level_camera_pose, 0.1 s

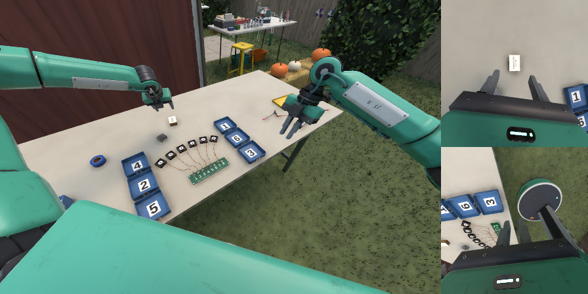R 236 367 382, -24 96 -17, 55 0 -83, 19. L -277 423 624, -5 87 48, 98 -4 19, 64. Camera 566, 0 76 65, 100 0 0
R559592346476596483555500417019 L431606406495587548598496519064

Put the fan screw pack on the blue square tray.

R559592345 L432613413489591541596498529064
